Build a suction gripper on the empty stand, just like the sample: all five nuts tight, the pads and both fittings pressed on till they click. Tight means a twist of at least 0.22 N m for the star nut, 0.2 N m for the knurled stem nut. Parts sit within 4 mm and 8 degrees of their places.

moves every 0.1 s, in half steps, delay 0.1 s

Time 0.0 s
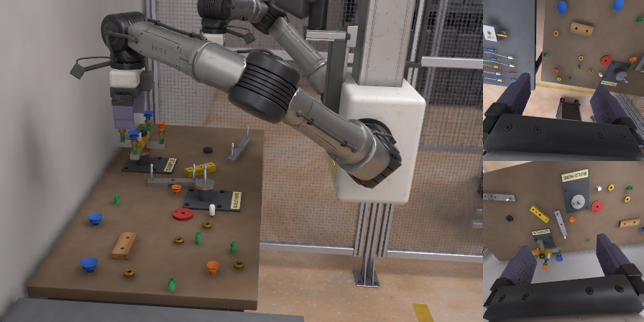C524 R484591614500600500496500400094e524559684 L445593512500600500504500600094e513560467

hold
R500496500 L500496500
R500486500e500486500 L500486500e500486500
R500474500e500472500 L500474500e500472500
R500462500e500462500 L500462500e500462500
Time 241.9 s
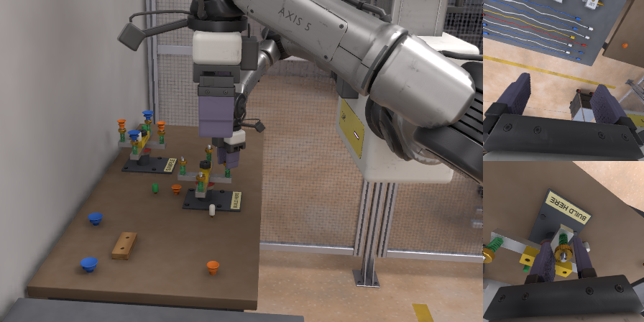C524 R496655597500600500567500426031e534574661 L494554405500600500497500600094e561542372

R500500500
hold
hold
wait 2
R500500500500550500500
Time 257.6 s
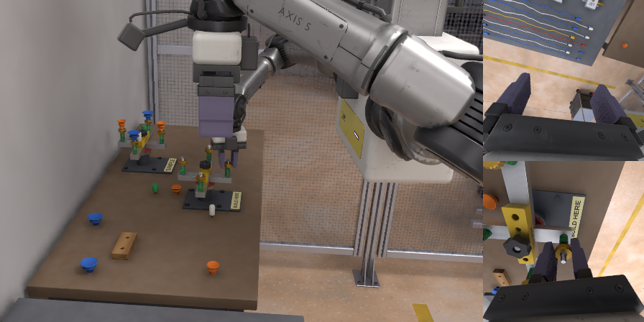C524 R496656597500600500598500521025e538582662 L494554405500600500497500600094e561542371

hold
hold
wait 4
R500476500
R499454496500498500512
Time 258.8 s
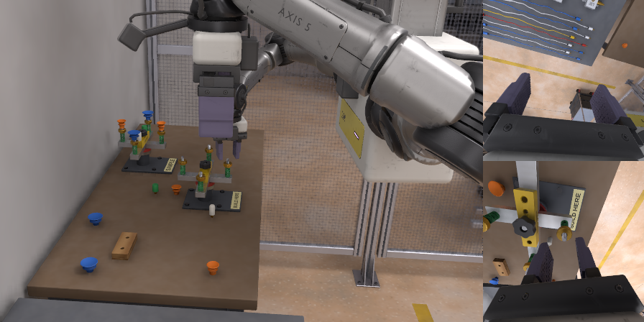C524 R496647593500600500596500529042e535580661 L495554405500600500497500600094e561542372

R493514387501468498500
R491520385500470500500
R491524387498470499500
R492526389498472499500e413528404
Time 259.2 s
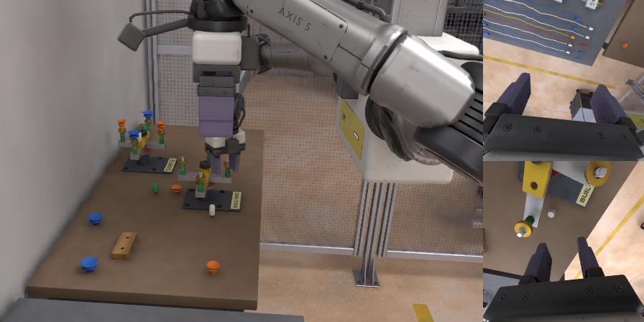C524 R494649570500600501586500551043e513585647 L494554405500600500497500600094e561542372

R493528387500472500500e419530398
R493530387499472502500e429528395
R492534389498472499500
R493536392500474500500
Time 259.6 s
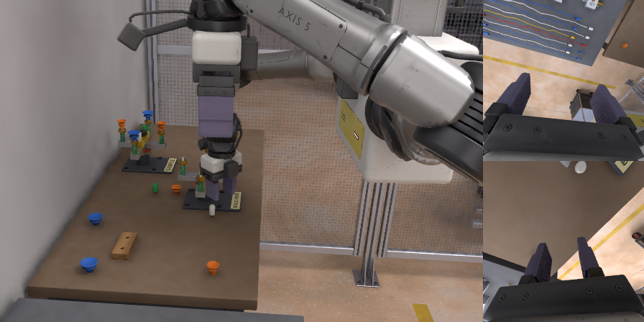C524 R493655545500600500573500568043e496592625 L494554405500600500497500600094e561542372

R493538392500472500500
R493542392497470501500e470528392
R492546400497470501500
R492548413500470500500
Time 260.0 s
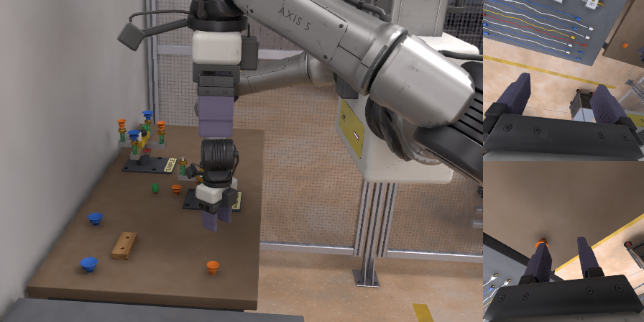C524 R491664522500600500558500582043e487599601 L494554405500600500497500600094e561542372

R494544437500474500500
R497536465499480502500
R498522489
R499508497500496500500
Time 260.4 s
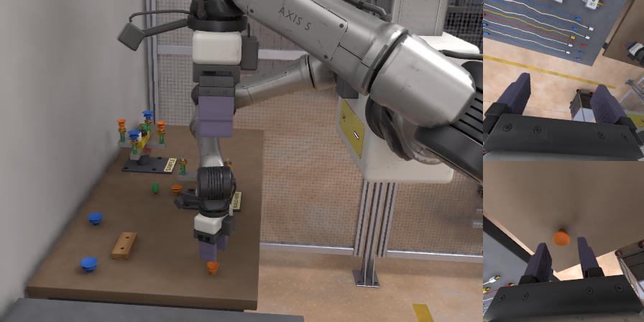C524 R490673508500600500541500591043e486604586 L494554405500600500497500600094e561542371

hold
hold
R499514502
R500530500
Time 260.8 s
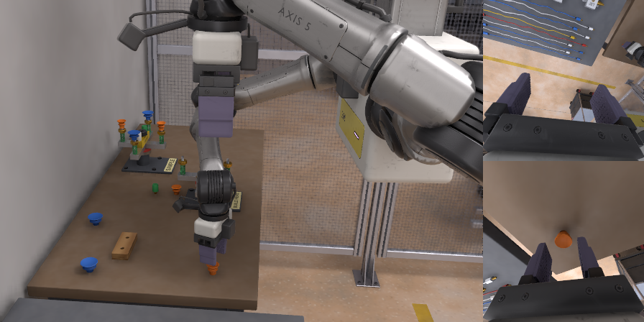C524 R490674507500600500539500592043e486605585 L494554405500600500497500600094e561542371

R500538500
R500534500
R500526500
R500516500
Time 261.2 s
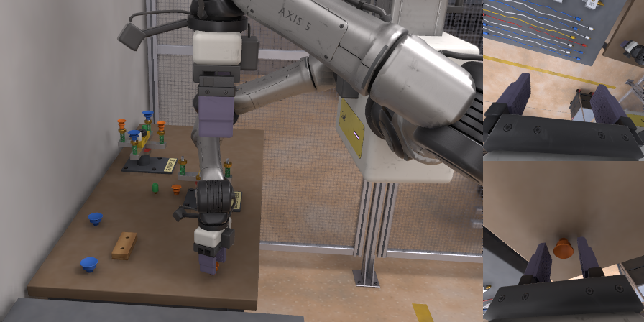C524 R490681507500600500539500592043e488609584 L494554405500600500497500600094e561542371

R498508499
hold
R500500500
R500500500498500499460
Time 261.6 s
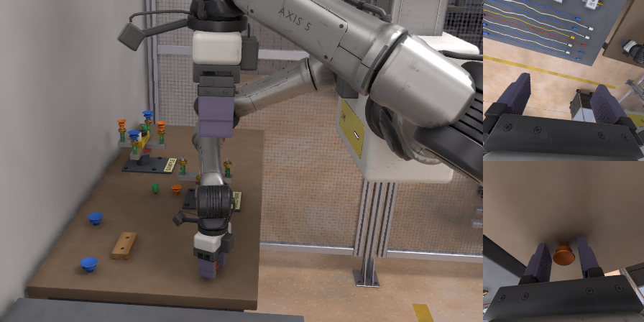C524 R490683507500600500539500592043e488610584 L494554405500600500497500600094e561542371

R500500500500500500460
R500500500500500500460
hold
R500500500500500500462
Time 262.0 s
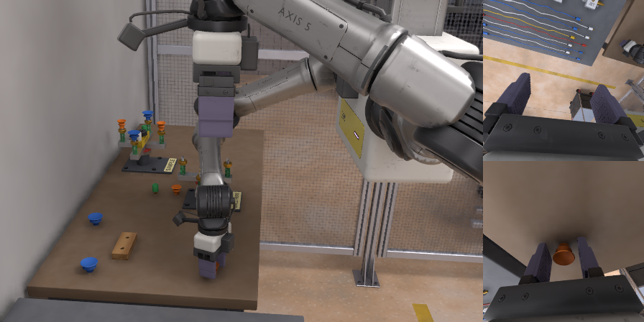C524 R490683507500600500539500592038e488610584 L494554405500600500497500600094e561542371

hold
hold
R500500500
hold
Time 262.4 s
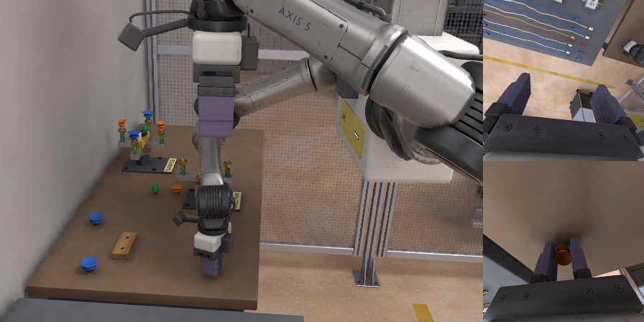C524 R490683507500600500539500592022e488610584 L494554405500600500497500600094e561542371

hold
hold
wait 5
R498474506
R497446514
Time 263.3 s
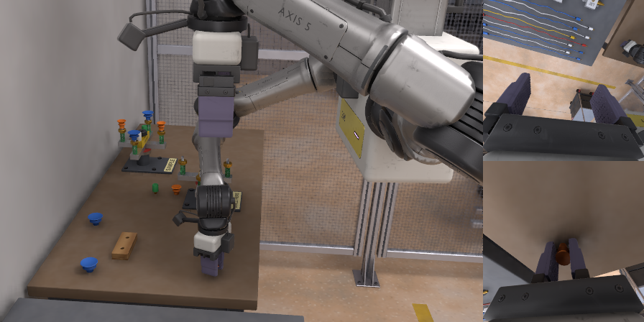C524 R490683507500600500539500592020e488610584 L494554405500600500497500600094e561542371

R488426540500496500500
R481422566500494500500
R475424584500496500500
R474432595501496498500e508440594
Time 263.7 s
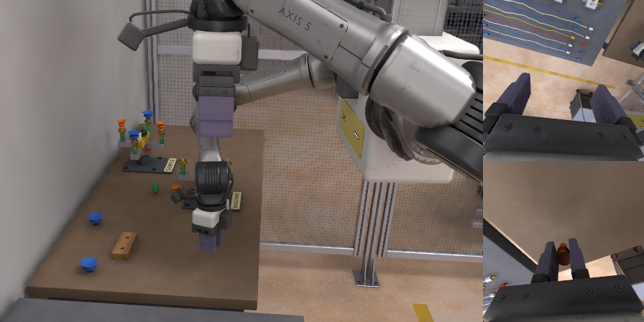C524 R488669515499600500537501593020e486601594 L494554405500600500497500600094e561542371

R472440600501494498500e517442597
R471446602500494500500e528448596
R470452604500496500500e537454595
R470456606502496501500e543456591
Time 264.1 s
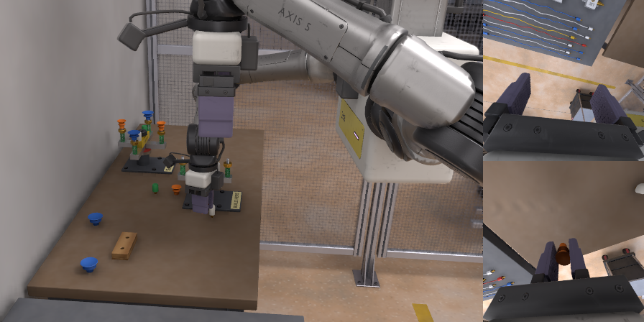C524 R482656536500600499534501594020e490589615 L494554405500600500497500600094e561542371

R469460608503496499500e548460587
R468462610500496500500e556466583
R468466610500494500500e561470580
R470470612e560470570
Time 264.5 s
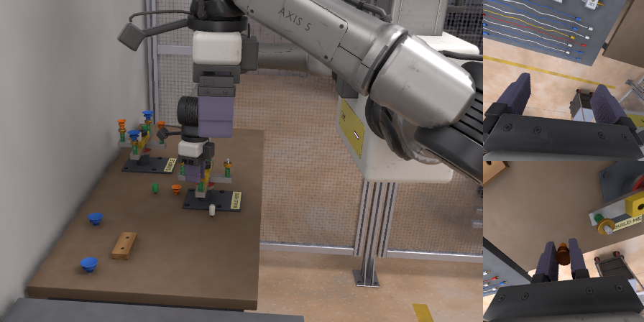C524 R475647559500600500531500595020e500581634 L494554405500600500497500600094e561542371

R470476612502496501500
R468482612500494500500
R469494608500494500500
R472506600500494500500
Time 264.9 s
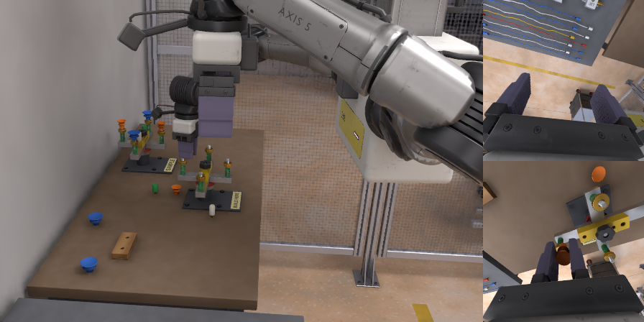C524 R468641583500600499527501596020e514576648 L494554405500600500497500600094e561542371

R480522571502496501500
R488530540502496501500
R495522515
hold
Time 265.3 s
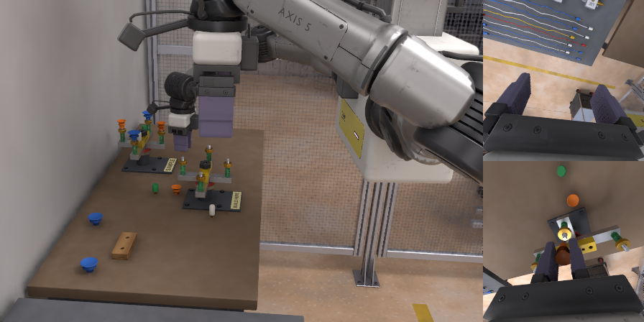C524 R463645599500600500523500597021e521577653 L494554405500600500497500600094e561542371

hold
hold
hold
hold
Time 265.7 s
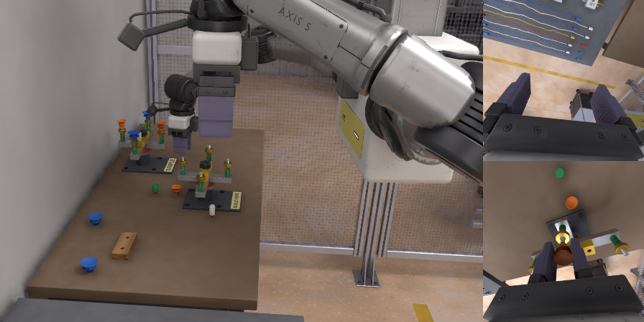C524 R463646600500600500523500597025e521577654 L494554405500600500497500600094e561542371

hold
hold
hold
R501508498e500512500
R501516498
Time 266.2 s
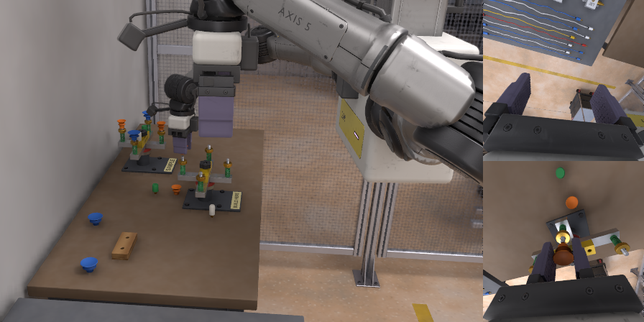C524 R463646599500600500523500597028e521577654 L494554405500600500497500600094e561542371

R503518499
R500516500
R503518499
R503520497
